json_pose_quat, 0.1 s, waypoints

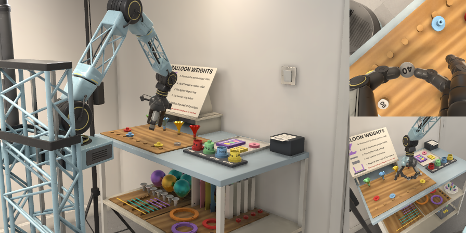R 653 64 82, -8 28 -96, 85 51 8, 28, tips 0 -28 158, 30 95 176, 0 23 160, -30 95 176. Camera -1037 -1296 584, 79 57 -20, 58 -81 -1
{"arm": {"position": [0.653, 0.064, 0.082], "rotation": [0.104, -0.481, -0.864, -0.106], "gripper": 0.028, "thumb": [0.000, -0.028, 0.158], "index": [0.030, 0.095, 0.176], "middle": [0.000, 0.023, 0.160], "ring": [-0.030, 0.095, 0.176]}}

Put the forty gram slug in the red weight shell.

{"arm": {"position": [0.651, 0.015, 0.084], "rotation": [0.095, -0.487, -0.862, -0.104], "gripper": 0.014, "thumb": [0.000, -0.021, 0.155], "middle": [0.000, 0.012, 0.155], "ring": [-0.030, 0.095, 0.177]}}
